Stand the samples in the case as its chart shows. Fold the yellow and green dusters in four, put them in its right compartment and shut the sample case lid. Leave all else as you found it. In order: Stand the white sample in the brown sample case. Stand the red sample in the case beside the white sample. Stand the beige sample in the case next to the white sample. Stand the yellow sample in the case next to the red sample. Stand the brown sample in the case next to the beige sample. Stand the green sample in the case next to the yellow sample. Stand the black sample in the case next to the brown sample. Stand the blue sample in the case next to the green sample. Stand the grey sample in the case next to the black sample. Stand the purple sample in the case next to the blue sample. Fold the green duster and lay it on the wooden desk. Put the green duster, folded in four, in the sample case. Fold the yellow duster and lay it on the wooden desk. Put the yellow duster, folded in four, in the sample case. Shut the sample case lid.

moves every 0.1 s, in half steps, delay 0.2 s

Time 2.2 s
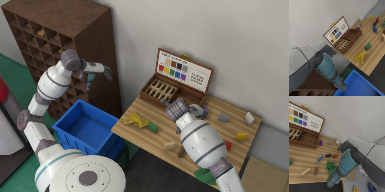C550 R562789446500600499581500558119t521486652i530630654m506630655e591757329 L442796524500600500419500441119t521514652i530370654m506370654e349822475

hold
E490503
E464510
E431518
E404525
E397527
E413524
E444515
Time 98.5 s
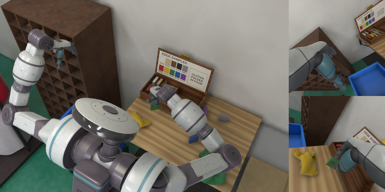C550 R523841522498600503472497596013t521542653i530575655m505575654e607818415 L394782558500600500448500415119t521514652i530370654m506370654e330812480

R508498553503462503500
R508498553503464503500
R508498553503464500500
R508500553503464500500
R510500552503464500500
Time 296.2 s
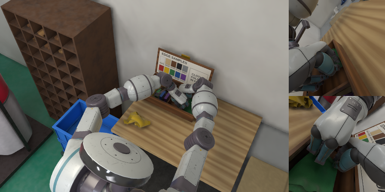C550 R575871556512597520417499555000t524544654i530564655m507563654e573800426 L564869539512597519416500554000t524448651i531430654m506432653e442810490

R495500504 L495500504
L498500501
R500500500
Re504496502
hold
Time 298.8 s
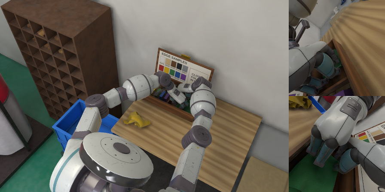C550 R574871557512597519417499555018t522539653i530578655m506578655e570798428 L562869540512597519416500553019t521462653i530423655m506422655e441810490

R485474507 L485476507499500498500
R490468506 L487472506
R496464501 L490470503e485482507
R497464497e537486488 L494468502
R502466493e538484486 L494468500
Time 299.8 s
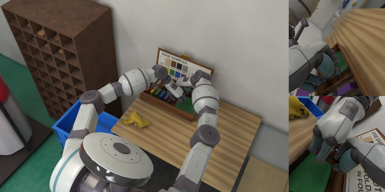C550 R571855556513597519417500555018t522539653i530578655m506578655e580792424 L557854541513597519415500553019t521462653i530423655m506422655e435803493

R514472483 L485472494
R514472483 L485472494
R511476483 L485476494
R511478485 L486476496
R508482488 L490482498
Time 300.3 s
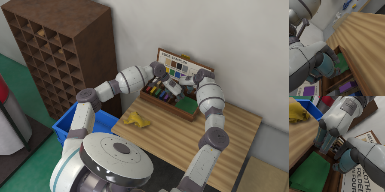C550 R574849553513597519417500555018t522539653i530578655m506578655e588790421 L554848539512597519415500553019t521462653i530423655m506422655e431801493

R506488492 L493488498
hold
hold
L500500500
hold
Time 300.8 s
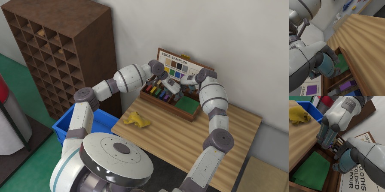C550 R576846550512597519417500555018t522539653i530578655m506578655e592789418 L552845539512597519415501553019t521462653i530423655m506422655e428800493

hold
R496498493t500497500i500503500m500503500 L494498500500496500500t500504501i500496500m500496500
R494496487498500501500t500493500i500507500m500506500 L487496497499490498500t500507501i500492500m500493500
R489494478498502501500t500492500i500507500m500507500 L478494495497482500500t500510500i500489500m500490500
R487490472497504503500 L468492493496476498500t500510500i500490500m500491500
R483488464497504503500e541494468 L462490492494472500500e441488495
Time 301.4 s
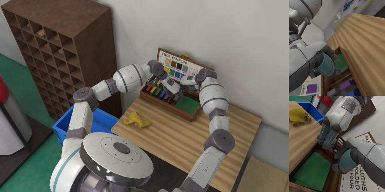C550 R575846549512598518417500555027t521535653i530582655m506582655e595790416 L551845539512597519413501550028t521466654i530418655m506418655e424800493

R481488461497504505500e541492468 L458490491494468500500
R478488458497504505500 L458488494494466500500
R478490458495506504500 L457492492493466498500
R479490460495506504500 L458492494493466498500
R478488461495504504500 L457492492494466500500
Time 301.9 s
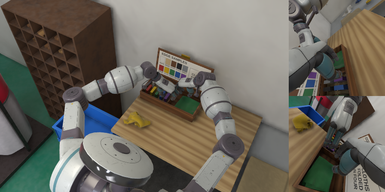C550 R570843539510598515419500559034t521531653i530585655m506585655e605788407 L541842537507598517403503524044t521474653i530410655m506410655e409797491

R475492461495504504500 L457496492494468500500
R473494462495504504500 L457498492494468500500
R470498465497506505500 L455500490493466498500
R469500466494506505500e519494479 L455500490493466498500
R465504467494506505500e516494484 L455504490494466500500
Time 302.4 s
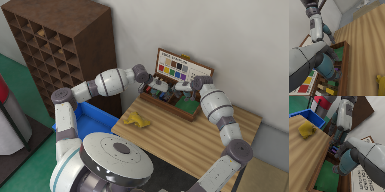C550 R565841530509599512422500562034t521531653i530585655m506585655e611788402 L531841535504599514400504498044t521474654i530410655m506410655e398795489

R464504470495504504500e512496487 L455506490494466500500e455486483
R466508471495506504500e510502487 L457508489494466500500
R464506473495506504500e508500491 L455506490494468500500
R461508473495506504500e506502492 L456508488494468500500
R462510474495504504500e506504492 L454510489494466500500
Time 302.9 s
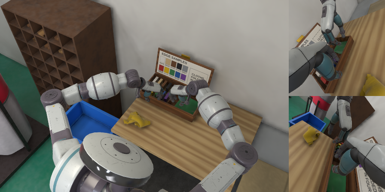C550 R555842522506600507426499567034t521531653i530585655m506585655e615787397 L518842532502600509406505465044t521474654i530410655m506410655e384793484

R464506476497504505500e505502493 L455508490494466500500
R462510474495506507500 L455510490493466501500
R462508474495506504500 L455508490494466500500
R464510473495506504500 L457510489496468501500
R465508474495504504500 L458510491496470501500
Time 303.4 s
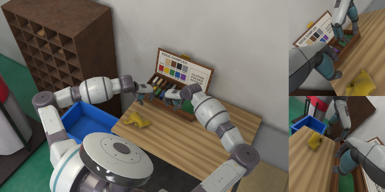C550 R546844515502600504429499570034t521531653i530585655m506585655e616788395 L507844529500600504421503439044t521474654i530410655m506410655e375792479

R469508479495504504500 L465506493496474501500
R476506484497504503500 L472504495496478501500
R483504489 L481504495497484500500
R492502494
L496502498
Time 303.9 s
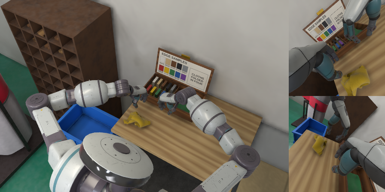C550 R538846509500600500432500573034t521531653i530585655m506585655e617789395 L498846527500600501437501422044t521474654i530410655m506410655e369791476

L500500500
hold
hold
L496502495503502497500t500495500i500504500m500504500
L492504491505504493500t500494500i500505500m500505500
L487506485508506488500i500505500
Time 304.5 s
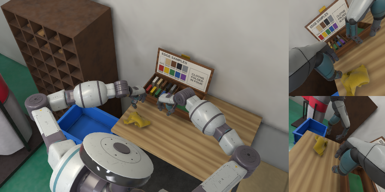C550 R537846509500600500432500573034t521531653i530585655m506585655e617789395 L497846527500600501439501421044t521474654i530410655m506410655e369791476

L483506480511508485500t500492498i500504499m500503499
L478510474516510481500t500499500i500502500m500501500
L477510472516512479500
L476512471518514477500
L476512471518514477500
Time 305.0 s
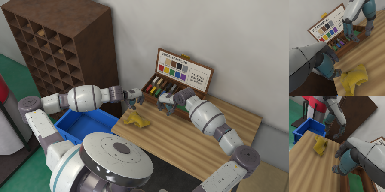C550 R537846509500600500432500573034t521531653i530585655m506585655e617789395 L494848522512599510435516426030t521466653i530416654m506416655e357789467

L476514471518512477500
L477514472516512479500
L477514472516512479500
L475514474516514479500
L478514477515512480500
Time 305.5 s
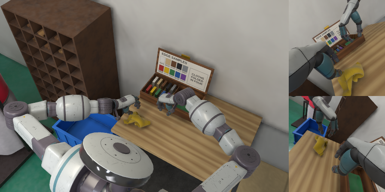C550 R537846508500600500432500573034t521531653i530585655m506585655e617789394 L489850516532592523432539438032t521468653i530416655m506416655e345784456

L482514479511510483500
L486512483511508485500
L487514488511508485500
L488514489511508485500
L490516488511508485500
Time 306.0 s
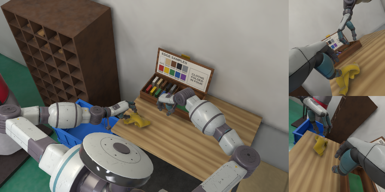C550 R537846508500600500432500573034t521531653i530585655m506585655e617789394 L485852511546584529434555449032t521468653i530416655m506416655e340782451

L491520489512508487500
L492528491512508487500
L496534493511510485500e502534496
L502540496511510485500
L503544500510508487500
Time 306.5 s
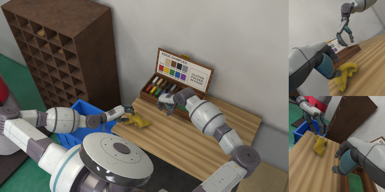C550 R537846508500600500432500573034t521531653i530585655m506585655e617789395 L483857508559573534438568461032t521468653i530416655m506416655e339785449

L507538502508506491500
L504526502505504493500
L503512500
hold
hold
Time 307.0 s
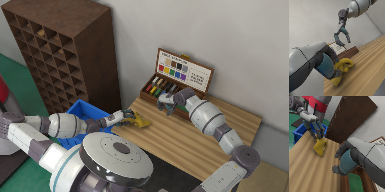C550 R537846509500600500432500573034t521531653i530585655m506585655e617789395 L484865508568565535443576470032t521468653i530416655m506416655e341794449

hold
L504502502
L505504503
L508504504
L509504505503500500500
L514504507
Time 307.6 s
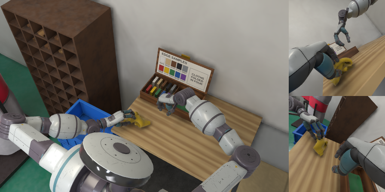C550 R537846509500600500432500573034t521531653i530585655m506585655e617789395 L485866508568565535443576470032t521468653i530416655m506416655e341795449

L515504508
L516502510
L515500508
L511498507
L508498504
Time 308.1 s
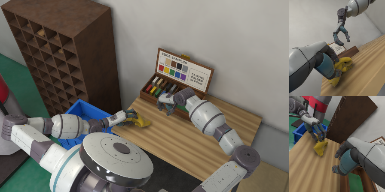C550 R537846509500600500432500573034t521531653i530585655m506585655e617789395 L489867510568564536443577471032t521468653i530416655m506416655e343800450

hold
hold
hold
L503502500
L504504502499500498500
L505504503
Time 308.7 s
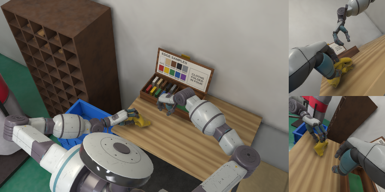C550 R537846509500600500432500573034t521531653i530585655m506585655e617789395 L490866511568564536443577471032t521468653i530416655m506416655e344801450

L507504505
hold
hold
hold
hold
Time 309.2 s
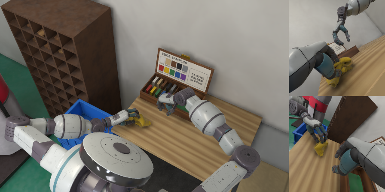C550 R537846509500600500432500573034t521531653i530585655m506585655e617789395 L491867512568564536443577470032t521468653i530416655m506416655e345803450

Lt500496500i500504500m500504500
Lt500495500i500505500m500506500
Lt500495500i500505500
Lt500495500i500506500m500506500
Lt500495500i500505500m500506500
Lt500495500i500506500m500506500
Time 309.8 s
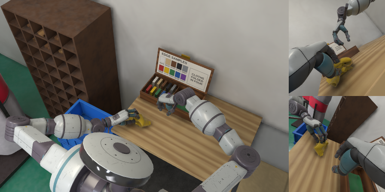C550 R537846509500600500432500573034t521531653i530585655m506585655e617789395 L491867512568564536443577470022t521464654i530421655m506421655e345803450

Lt500495500i500506500m500506500
Lt500495500i500506500m500506500
Lt500494500i500506500m500506500
Lt500494499i500506499m500506499
Lt500493499i500507499m500506499
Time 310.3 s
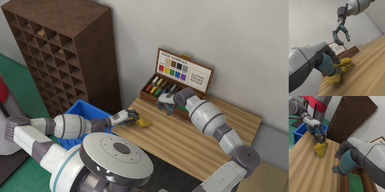C550 R537846508500600500432500573034t521531653i530585655m506585655e617789395 L491867512568564536443577470006t521456654i530430655m506431655e345803450

Lt500493499i500507499m500506499
Lt500498499m500506499
Lt500491497i500505498m500503498
Lt502478493i499513495m500507496
Lt503466487i499519491m501510494
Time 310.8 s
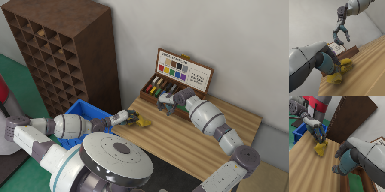C550 R537846508500600500432500573034t521531653i530585655m506585655e617789395 L491867512568564536443577470001t521457654i530436655m506436655e345803450

Lt504464485i498522490m501512494
hold
Li492517492
hold
hold
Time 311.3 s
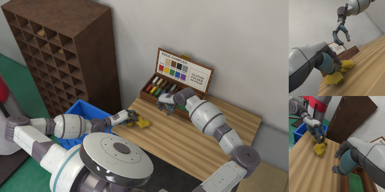C550 R537846508500600500432500573034t521531653i530585655m506585655e617789395 L491867512568564536443577470000t520451653i534438654m505437654e345803450

hold
Li491514493
L500498500
L500494500i493516492
L502486499t508470487i498519491
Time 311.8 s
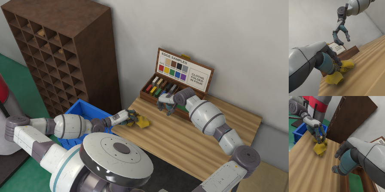C550 R537846508500600500432500573034t521531653i530585655m506585655e617789395 L491867512568564536443577470000t518450653i533439654m505436655e345803450

L500480497
L500474497498500501500
L502470496
L506466498
L507464496498498504500
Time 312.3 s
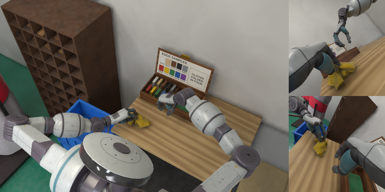C550 R537846508500600500432500573034t521531653i530585655m506585655e617789395 L491862511568565535443576470000t515450652i528437654m504433656e343799450

L509464498496496508500i500520490
L513466497492496512500
L516468497490496513500
L517468496492496515500i497517492m502514493e507468518
L515472496492494515500e508466519
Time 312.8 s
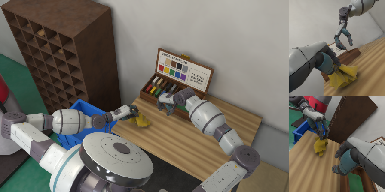C550 R537846508500600500432500573034t521531653i530585655m506585655e617789395 L494854511562571534438570465000t515449652i532440653m505434656e343794451

L514470498493494514500
L515472496493494514500
L513476497493496514500
L510482497493498511500
L506490498495498507500
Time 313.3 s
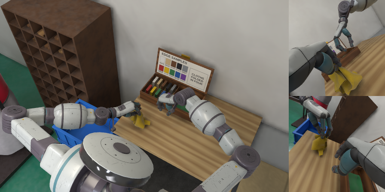C550 R537846508500600500432500573034t521531653i530585655m506585655e617789395 L497847510551580532432560457000t516448652i533442653m506433656e345788456

hold
hold
hold
hold
R503498497500504503500 L503496500
R506498492501508507500 L504490499498500501500
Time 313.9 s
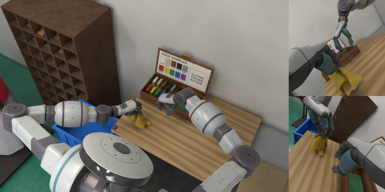C550 R537846508500600500432500573034t521531653i530585655m506585655e617789395 L498846509548582531431557455000t516448652i533442653m506433656e346787457

R511498488502514512500e521506472 L507484499
R516498484503518516500e527510461 L509482498498500504500
R517496480504522520500e531514453 L512478498498500504500
R520496478505524522500 L512474498497500505500
R519498476505524522500 L513474500497500505500
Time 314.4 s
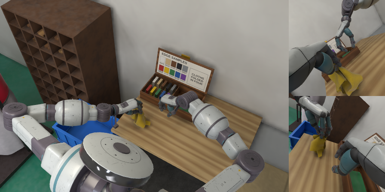C550 R540845506490599503442492581034t521531653i530585655m506585655e622791387 L499843509546584530430555454000t516448652i533442653m506433656e347786458

R519500476505524522500 L513474500497500505500
R519498476505526522500 L513476500497500505500
R520498478505526522500 L510474499498500504500
R519496476505526522500 L512474498498500504500
R518500475504524523500 L512474498497500505500
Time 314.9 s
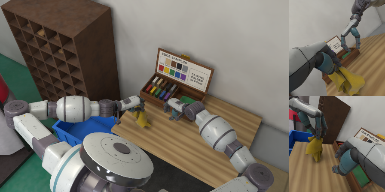C550 R544844500473596512465479591034t521531653i530585655m506585655e629797373 L502837509543586527428550453000t516448652i533442653m506433656e349784460

R518498475504524523500 L513474500497502505500
R519500476504526520500 L513474500497502505500
R518500477504526520500e510532444 L513476500497500505500
R516498476505524522500 L513474497497500505500
R516498476505524522500 L513474497498500504500
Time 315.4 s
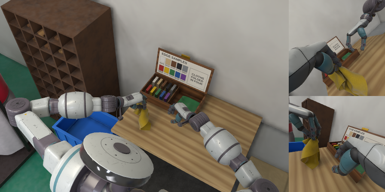C550 R548844495459589522490472595034t521531653i530585655m506585655e632805359 L505830508539589524425546452000t516448652i533442653m506433656e351783463

R515502474505526522500 L515476496498500504500
R512502474505526522500 L516478497497500505500
R512502474505526522500 L519478497497500505500
R511502475505526522500 L519478497498500504500
R509504477505526522500 L517478496498500504500
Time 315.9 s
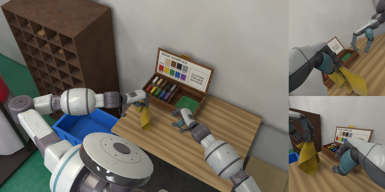C550 R551843489450580535514468594034t521531653i530585655m506585655e632815348 L508825507535591522423542451000t516448652i533442653m506433656e354783466

R506504476505524522500 L519480495497500505500
R505504478504524520500e471562456 L520480493
R505504478504526520500e467564457 L519482495498500504500
R502504477505526522500e461568460 L519482495498500504500
R501506476505526522500 L520482493497500505500
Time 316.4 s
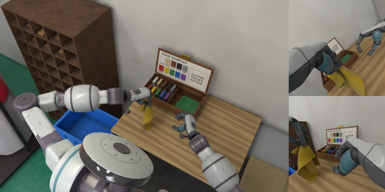C550 R553842484446567551543470585034t521531653i530585655m506585655e625834333 L513820506532593520422538450000t516448652i533442653m506433656e360783471

R501504476505526522500 L520482493497500505500
R501504476504526520500 L522482495498500504500
R501504476504526520500 L520482496498500504500
R499504477504526520500 L519482495497500505500
R499504477505526522500 L520480493
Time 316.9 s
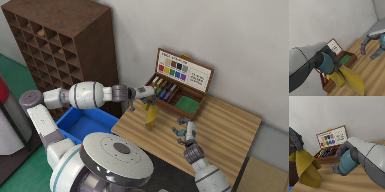C550 R554843478447555565566478572034t521531653i530585655m506585655e613851323 L518815504528594518420534449000t516448652i533442653m506433656e367783476

R500506479505526522500e433562473 L520482493498500504500
R498506479505526522500e430560475 L520484493498500504500
R498506479504526520500e427558478 L520482496497500505500
R498504479504526520500e421558480 L522480495
R499504480505524519500e426552484 L519482495498500504500
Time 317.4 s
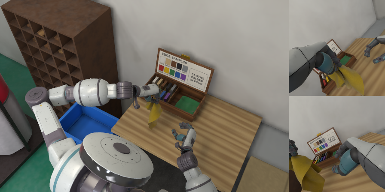C550 R554843473453543577582488556034t521531653i530585655m506585655e600863317 L522811503525595516419530449000t516448652i533442653m506433656e372782479

R497504481504522517500e432544487 L516486494498500504500
R497504487503518513500 L513490497
R498500491502512509500 L509490498498500501500
R496504495501506504500 L504498499
R500500500500498500500 L499502498500500500500
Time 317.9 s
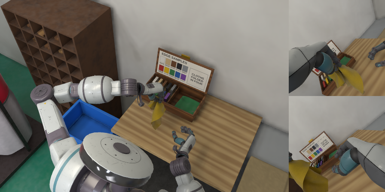C550 R556842469463534586592498540034t521530653i530585655m506585655e583874313 L527807502522596514419526448000t516448652i533442653m506433656e379781483

hold
hold
hold
R502500499500500500500
Re508494501
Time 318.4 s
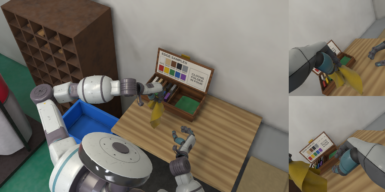C550 R555842469463535586592498540034t521530653i530585655m506585655e583874313 L526807502522596514419527448000t516448652i533442653m506433656e379781483

R504500499e523488502
Re531482503
Re527482501 L502498499
hold
hold
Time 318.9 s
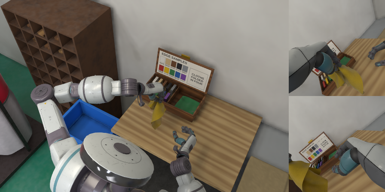C550 R556842469463535586592498540034t521530653i530585655m506585655e587873313 L527807502522596514419526448000t516448652i533442653m506433656e379781483

hold
hold
hold
hold
hold
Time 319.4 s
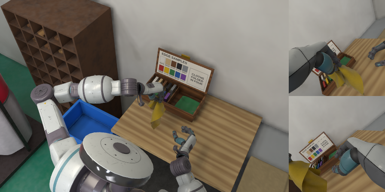C550 R556842469463535586592498540034t521530653i530585655m506585655e588871313 L527807502522596514419527448000t516448652i533442653m506433656e379781483

hold
R500500500e517488501
Re544470505
Re563456510
Re568450513
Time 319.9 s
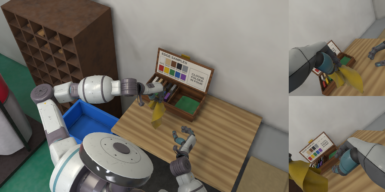C550 R556842469463535586592498540034t521530653i530585655m506585655e592869314 L526807502522596514419527448000t516448652i533442653m506433656e379781483

Re567448514
Re564444517
Re559444518
R498500501e558444519
Re554444520
